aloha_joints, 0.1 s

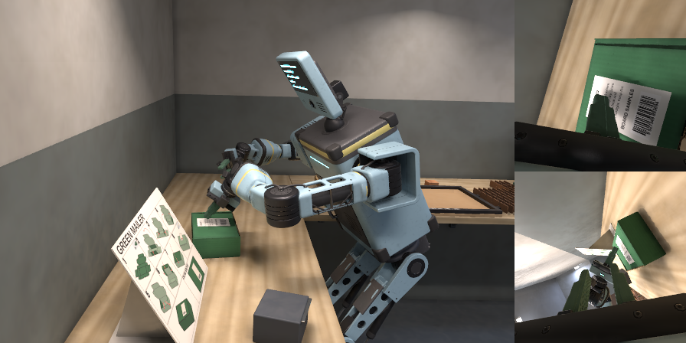R joints -1 72 27 121 138 -38 -144, 459 -320 191, 55 81 -21, -28 -5 -96, 30. L joints 109 13 -86 101 -132 73 -8, 551 -74 102, 53 -32 -79, -82 6 -58, 0. Torso joints 377. Base. Camera 734 1325 631, -24 -94 -25, -97 24 3
[1.907, 0.223, -1.507, 1.755, -2.303, 1.269, -0.133, 0.00, -0.014, 1.255, 0.480, 2.109, 2.410, -0.660, -2.517, 0.27, 0.377, 0.000, 0.000, 0.000]

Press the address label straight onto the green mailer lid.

[1.886, 0.222, -1.523, 1.756, -2.330, 1.259, -0.120, 0.00, -0.015, 1.254, 0.481, 2.109, 2.410, -0.660, -2.517, 0.27, 0.377, 0.000, 0.000, 0.000]
